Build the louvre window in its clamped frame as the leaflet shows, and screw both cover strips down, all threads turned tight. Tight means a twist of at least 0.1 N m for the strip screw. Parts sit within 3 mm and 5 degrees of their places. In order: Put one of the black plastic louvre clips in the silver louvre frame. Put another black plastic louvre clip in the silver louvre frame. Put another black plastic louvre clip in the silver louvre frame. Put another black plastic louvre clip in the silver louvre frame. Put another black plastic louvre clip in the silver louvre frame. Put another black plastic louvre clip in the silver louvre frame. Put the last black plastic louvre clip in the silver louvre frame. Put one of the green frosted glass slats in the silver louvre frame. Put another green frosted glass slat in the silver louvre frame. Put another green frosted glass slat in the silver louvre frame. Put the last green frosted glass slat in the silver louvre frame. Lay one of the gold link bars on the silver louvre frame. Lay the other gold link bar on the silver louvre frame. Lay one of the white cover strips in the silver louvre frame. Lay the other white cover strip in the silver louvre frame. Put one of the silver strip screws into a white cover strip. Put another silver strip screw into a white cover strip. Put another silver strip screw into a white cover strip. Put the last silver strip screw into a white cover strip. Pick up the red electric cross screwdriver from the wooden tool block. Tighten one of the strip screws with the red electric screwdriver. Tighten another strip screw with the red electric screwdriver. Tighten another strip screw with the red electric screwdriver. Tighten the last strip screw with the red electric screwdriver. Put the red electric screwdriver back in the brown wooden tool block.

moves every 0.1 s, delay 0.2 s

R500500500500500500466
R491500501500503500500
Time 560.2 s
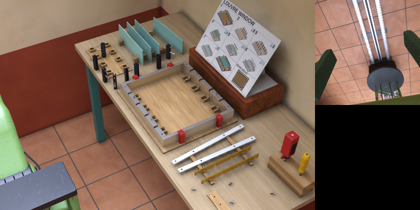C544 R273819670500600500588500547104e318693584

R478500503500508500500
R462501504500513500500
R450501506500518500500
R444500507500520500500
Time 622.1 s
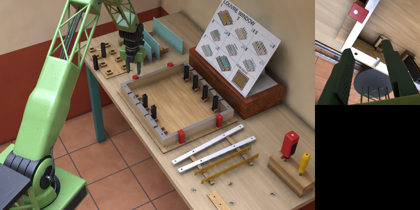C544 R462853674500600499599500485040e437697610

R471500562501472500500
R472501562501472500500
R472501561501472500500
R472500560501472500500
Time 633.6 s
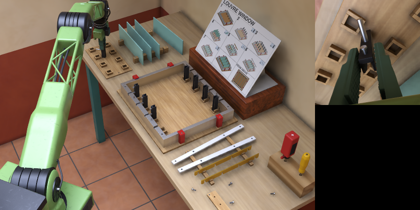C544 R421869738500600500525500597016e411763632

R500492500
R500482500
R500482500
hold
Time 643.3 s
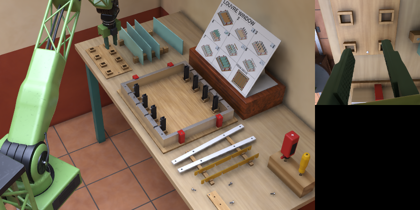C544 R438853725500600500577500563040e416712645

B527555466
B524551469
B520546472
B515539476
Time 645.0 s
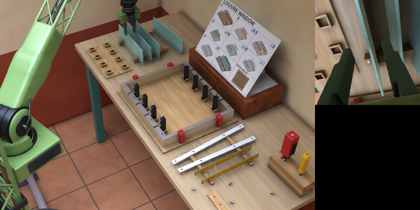C544 R458854750500600500588500548040e420712674

hold
R500501500
hold
hold
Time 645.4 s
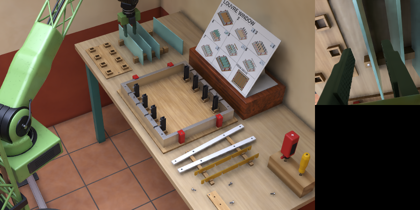C544 R458857750500600500588500548040e421714674

R500509500500500500482
R500518500
R500523500
R500522499
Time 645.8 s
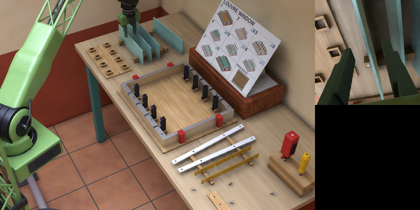C544 R458859750500600500588500548031e422717676

R500520499
R500518500500501500478
R500511500
hold
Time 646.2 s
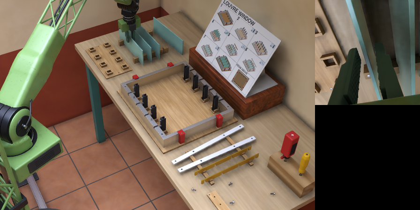C544 R458869750500600500588500548020e423722678

hold
R500498500
R500489500
R500480500
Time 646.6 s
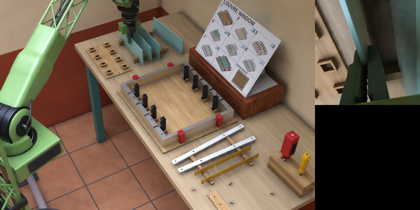C544 R458871750500600500588500547005e423723679

R500483500
R500493500
hold
R500498500
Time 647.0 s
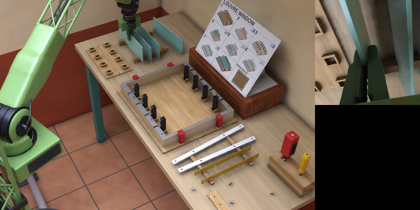C544 R458865750500600500588500547005e422719677

hold
hold
R500484500
R500468499
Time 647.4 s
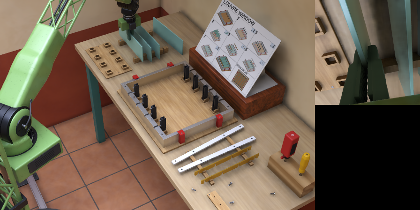C544 R458865750500600500588500547005e422719677

R503454494500503500500
R507452486500508500500
R516465469500517501500
R525482453500526501500
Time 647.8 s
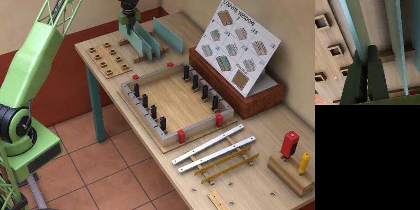C544 R459851748500600500590500544005e421707670

R530494445499530500500
R529496443499531500500
R529497443500532500500
R530498443500532500500
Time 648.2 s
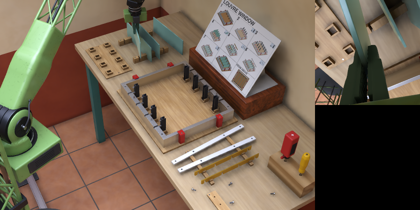C544 R470843728500600500600500506005e429696657

R529497444499531500500
R529497444499531500500
R529498444500531500500
R529497443500531500500
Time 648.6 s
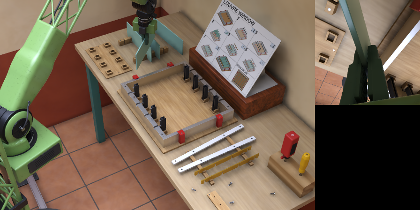C544 R482843703500600500591500458005e438689643

R528497445499530500500
R526498450499528500500
R519504463500521500500
R512509478500512500500
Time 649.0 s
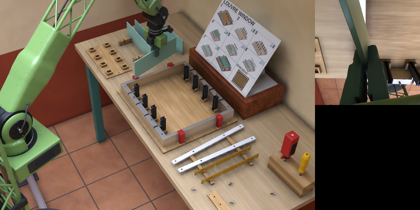C544 R495842678500600500562500421005e448685629

R505507491499505500500
hold
hold
R500499500
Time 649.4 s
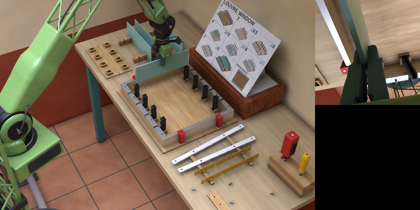C544 R499845670500600500548500412005e451686626

hold
hold
hold
R500499499
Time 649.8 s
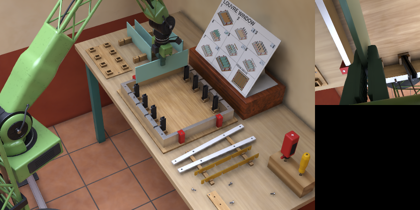C544 R499845669500600500548500412005e451686626

hold
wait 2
R500503500
R500508500
R500509500
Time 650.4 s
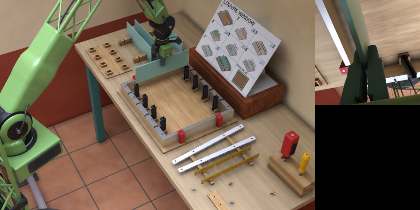C544 R499845669500600500548500412005e451686627

R500507500500501499500
R500503500
hold
hold
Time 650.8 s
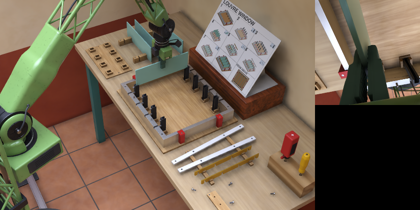C544 R499849669501600500547499412005e453688628

hold
R499513500
R499528500
R500536500
R500533500
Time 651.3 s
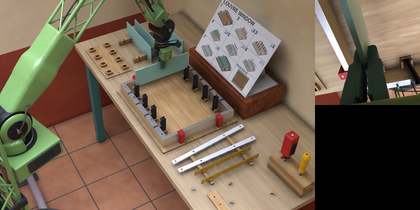C544 R499853669501600500547499412005e455692630

R500526499
R500518500
R500508499
hold
